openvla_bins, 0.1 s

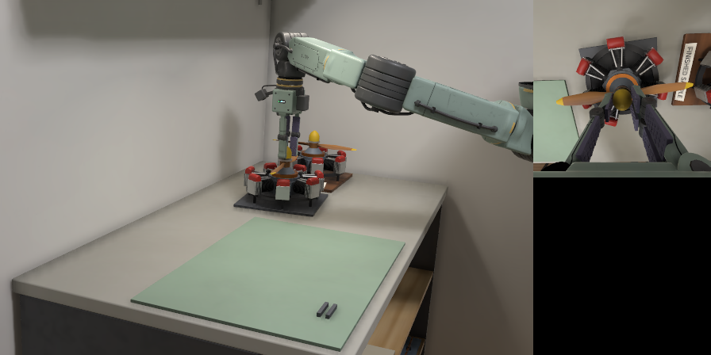R 47 -69 1578, -5 97 24, 40 -20 90, 28. Base. Camera 442, 5 -97 -24

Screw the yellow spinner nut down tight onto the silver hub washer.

128 128 128 126 170 137 36 128 128 128
